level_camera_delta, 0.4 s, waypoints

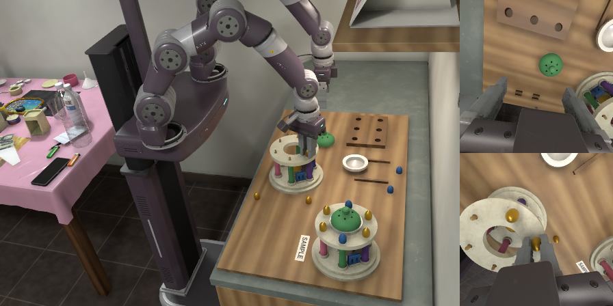R 117 804 1076, -1 100 0, 73 1 -69, 16. L 207 773 1330, 0 100 0, -25 0 -97, 94. Base. Camera 944, -8 58 81, 99 14 0

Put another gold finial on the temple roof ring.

R500501501500500500494 B500500500
